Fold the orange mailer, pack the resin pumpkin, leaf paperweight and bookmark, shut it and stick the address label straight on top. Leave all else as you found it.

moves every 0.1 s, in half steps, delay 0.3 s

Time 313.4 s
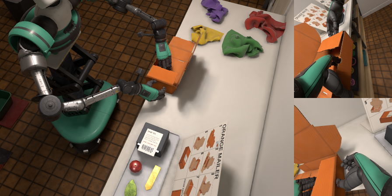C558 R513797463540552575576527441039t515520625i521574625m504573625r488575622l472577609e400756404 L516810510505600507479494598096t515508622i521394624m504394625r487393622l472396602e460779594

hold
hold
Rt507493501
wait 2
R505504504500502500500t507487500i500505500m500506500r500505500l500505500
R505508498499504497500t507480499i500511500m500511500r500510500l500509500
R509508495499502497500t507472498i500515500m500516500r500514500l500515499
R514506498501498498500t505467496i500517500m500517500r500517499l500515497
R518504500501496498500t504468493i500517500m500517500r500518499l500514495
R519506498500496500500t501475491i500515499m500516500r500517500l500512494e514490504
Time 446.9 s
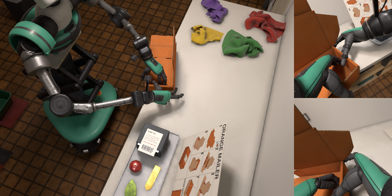C558 R523799462522553582595510469096t519475618i521593627m504632619r488543617l482534583e407765412 L505805473486595474409498541094t514508623i521404627m504394625r487393622l472396602e458786572

Lt499500500
Li501498500
Li501499500
hold
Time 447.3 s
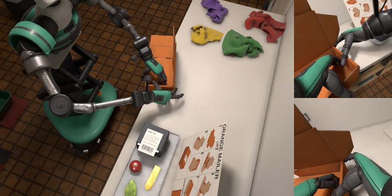C558 R523799462522553582595510469096t519475618i521593627m504632619r488544617l482534583e407765412 L505805473485595474409498542095t516508623i521403626m504394625r487393622l472396602e458786572

hold
hold
Li501499500
hold
hold
Li502498499
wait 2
Li501501501
hold
Li501502501
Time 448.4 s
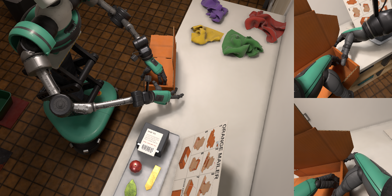C558 R523799462522553582595510469096t519475618i521593627m504632619r488544617l482534583e407765412 L505805473485595474409498542095t516508623i521403626m504394625r487393622l472396602e458786572

Li501499499
Li501498499
hold
hold
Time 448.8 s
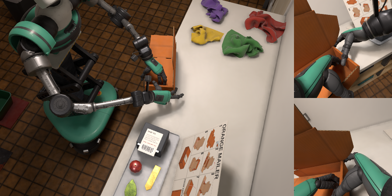C558 R523799462522553582595510469096t519475618i521593627m504632619r488544617l482534583e407765412 L505805473485595474409498542094t516508623i521404627m504394625r487393622l472396602e458786572

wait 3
Li502500500
R498510504501498498500
R498510504501498503500
R501508503502496505500 Li501501501
R501508503503496508500
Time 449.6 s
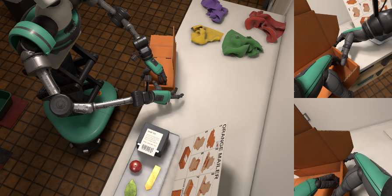C558 R523799462522553582595510469096t519475618i521593627m504632619r488544617l482534583e407765412 L505805473485595474409498542095t516508623i521403626m504394625r487393622l472396602e458786572

R501508503505496509500e509494504
R501506503504498511500e512492503
R502506501503498508500t484502498
Rt485504499 Li502499499
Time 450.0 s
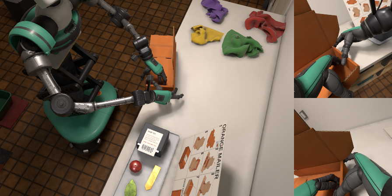C558 R524799462519553582594515469096t515475617i521593627m504632619r488544617l482534583e409763412 L505805473485595474409498542094t516508623i521404627m504394625r487393622l472396602e458786572

R499504502502496501500t485506499 Li502498499
Rt484508500
Rt484509500 Li501501501
Rr501496499
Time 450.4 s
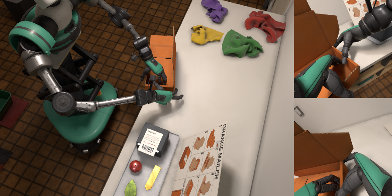C558 R524799462516553583593521469096t510474617i521593627m504632619r488544617l482534583e411762412 L505805473485595474409498542094t516509622i521404627m504394625r487393622l472396602e458786572

Li501501500
Li502498499
Lt498499500i502497499
Li502499500
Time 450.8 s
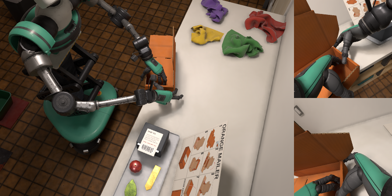C558 R524799462515554583592522469096t508477617i521593627m504632619r487545618l482534583e411761412 L505805473485595474409497541094t516509623i521404627m504394625r487393622l472396602e458786572

hold
hold
Li501499500
hold
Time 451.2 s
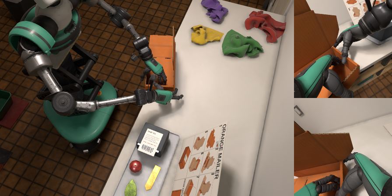C558 R524798462515554583592522469096t508477617i521592627m504632619r487545618l482534583e411761412 L505805473485595474409497541094t516508623i521404627m504394625r487393622l472396602e458786572

Li501498500
Rt514502502
Lt497500500i502497499
Rt511499500 Li502496499
Rt508499499r501498498 Li501496499
Rt502499499i499497500r501498498 Lt499499500i501498499
Rt499500500i499496501r501497497 Lt500499500i501498499
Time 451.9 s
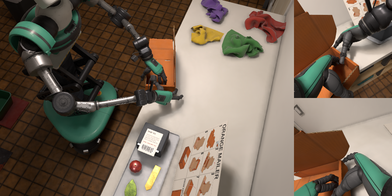C558 R524799462515554583593522470096t520478619i521593627m504632619r488542617l482534583e411762413 L505805473485595474409497542095t514508622i521403626m504394625r487393622l472396602e458786572

Ri499494501 Li500498500
Rt497500500i500493501r501498498 Li500501501
Ri501492501 Li501500500
Lt501500500i500499499
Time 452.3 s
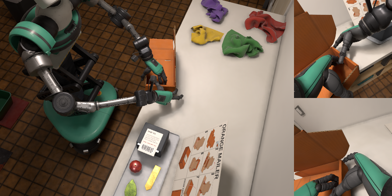C558 R524799462514553584593522470096t522477618i520594627m504632619r489539614l482534583e411762413 L505805473485595474409497542095t514508622i521401626m504394625r487393622l472396602e458786572

Rt499501500i501494500 Li501497499
Rt499501500i501496500 Li500498499
Li501500500
Rt499500500i500497500
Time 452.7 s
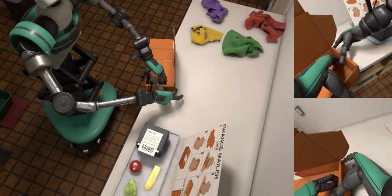C558 R524799462514553584593522470096t520477618i521592627m504632619r490538613l482534583e411762413 L505805473485595474409497542095t515508622i521402626m504394625r487393622l472396602e458786572

Rt501499500i500497500 Li500502501
Rt502498500i499497501 Li500502501
Rt503498499
Rt503498499 Li501500500
Rt503499499
Ri500495501 Li501499499
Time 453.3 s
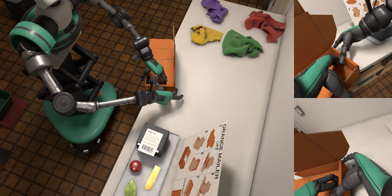C558 R524799462514553584593522470096t521476618i521593626m504632619r490538613l482534583e411762413 L505805473485595474409498542095t515508622i520402626m504394625r487393622l472396602e458786572

Li501498499
Rt501500500i500494500 Li501500500
Ri501498500 Li501502501
Ri501500499
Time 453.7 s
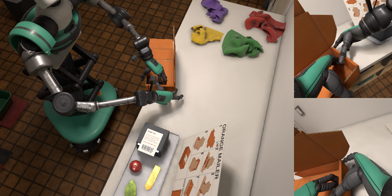C558 R524799462514553584593522470096t524474617i520593627m504632619r490538613l482534583e411762413 L505805473485595474409497542095t515508622i520402626m504394625r487393622l472396602e458786572

R499500502t501500500i501499499
Lt501500500i502500500
Ri501497501 Li502499500
Ri500496502
Ri500493502 Lt499499500i501499500
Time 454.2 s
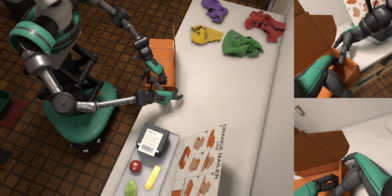C558 R524799462514553584593522470096t525474617i521593626m504632619r490538613l482534583e411762413 L505805473485595474409498542094t515508622i520404627m504394625r487393622l472396602e458786572

Ri499493502 Li501498499
Ri499492501
Ri498492501
Ri499496500 Li500500501
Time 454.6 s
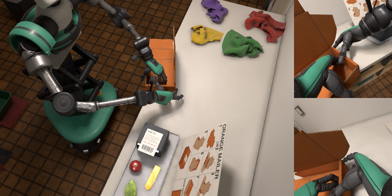C558 R524799462514553584593522470096t526474617i521593627m504632619r490538613l482534583e411762413 L505805473485595474409497542095t517509622i521403627m504394625r487393622l472396602e458786572

Ri499501499
Ri501505498 Li500499500
Ri502505498 Lt499500500i500497498
Ri502502499r500499499 Li501495498
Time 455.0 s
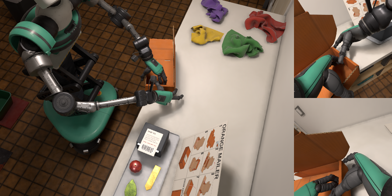C558 R524799462515553584593521470096t526474617i520591628m504632619r490538613l482534583e411762413 L505805473485595474409497542094t516508622i521403626m504394625r487393622l472396602e458786572

Ri502497501r500498498 Li501492497
Ri501492502r500498497 Li501490497
Ri500492502r500498497 Li501489496
Ri498491502 Li502488496
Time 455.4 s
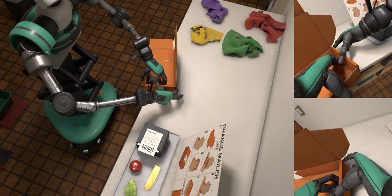C558 R524799462514553584593522471096t526474617i521597625m504632619r490537613l482534583e411762413 L505805473485595474409497542094t516509622i520405627m504394625r487393622l472396602e458786572

Ri497491502 Lt499499501i502489496
Ri497490502 Li502489496
Ri497489501 Li502491496
Ri498494500 Lt499498500
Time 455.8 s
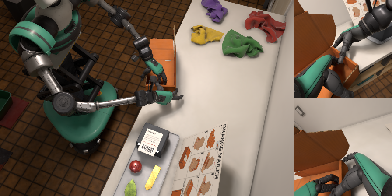C558 R524799462514553584593522470096t526474617i522594627m504632619r490535609l482534583e411762413 L505805473485595474409497542096t516509622i520399626m504394625r487393622l472396602e458786572

Ri500501499 Li502494497
Ri502504499
Ri504503499 Lt499499500
Ri505500499
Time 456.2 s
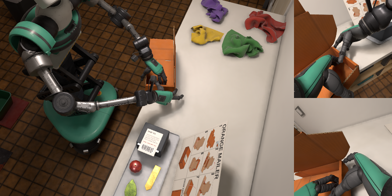C558 R524799462515553584593521470096t526474617i519591627m504632619r490535609l482534583e411762413 L505805473485595474409497542096t515509623i521393624m504394625r487393622l472396602e458786572

Ri504497500 Li502496498
Ri501493501r500499500
Ri498490502r500499498
Ri495493502r500498497 Li501497499
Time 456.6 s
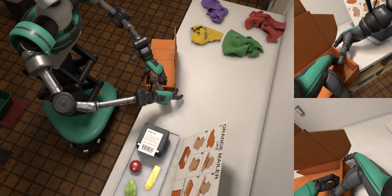C558 R524799462514553584593522470096t526474617i523596626m504632619r490535609l482534583e411762413 L505805473485595474409497542096t515508622i521392623m504394625r487393622l472396602e458786572

Ri493493502
Ri493493501 Li501497499
R499502502500500500500i495492501 Lt501500500
Ri499495500 Li501500500
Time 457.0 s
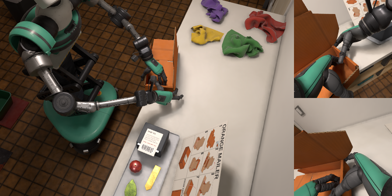C558 R524799462514553584593521470096t526474617i522593627m504632619r490533607l482534583e411762413 L505805473485595474409497542096t515508622i521393624m504394625r487393622l472396602e458786572

Ri503501500 Li501501500
Ri508507498
R497502501i508507498 Li500502501
Ri509506498r501499499
